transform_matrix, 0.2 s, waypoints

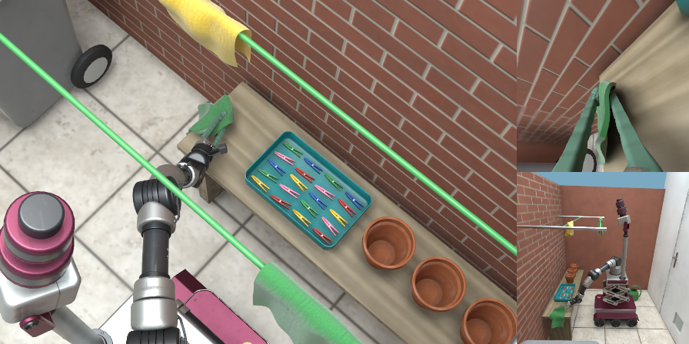R 721 436 497, 89 30 -33, 4 -78 -62, 2. Camera 24 -278 2602, 28 23 -93, 67 -75 2
matrix: 0.447 0.036 0.894 0.721 -0.546 -0.781 0.304 0.436 0.709 -0.624 -0.329 0.497; gripper: 0.002

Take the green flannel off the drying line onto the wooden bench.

matrix: 0.234 0.008 0.972 0.723 -0.739 -0.648 0.183 0.344 0.631 -0.762 -0.146 0.497; gripper: 0.000
